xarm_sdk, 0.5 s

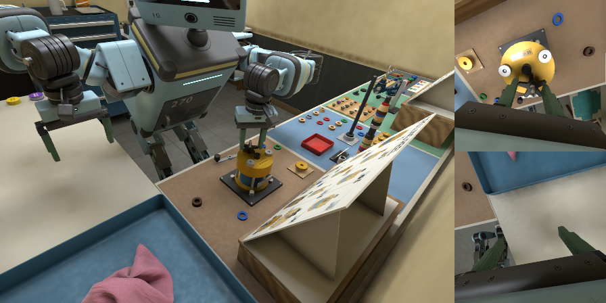R 295 -439 211, 0 0 -100, 0 -100 0, 110. L 469 -32 141, 0 0 -100, -55 -84 0, 48. Base. Camera 862 -513 577, -57 55 -61, 66 75 6
right.set_servo_cartesian([294.8, -439.2, 210.6, -180.0, 0.0, 0.0])
right.set_gripper_position(850)
left.set_servo_cartesian([469.2, -32.3, 140.7, 179.9, 0.0, -33.2])
left.set_gripper_position(369)
base.move(0.0, 0.0, 0.0)

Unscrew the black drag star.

right.set_servo_cartesian([294.6, -439.1, 210.7, -180.0, 0.0, 0.0])
left.set_servo_cartesian([464.0, -32.1, 140.8, 179.9, 0.0, 27.0])
left.set_gripper_position(291)
base.move(0.0, 0.2, 0.0)
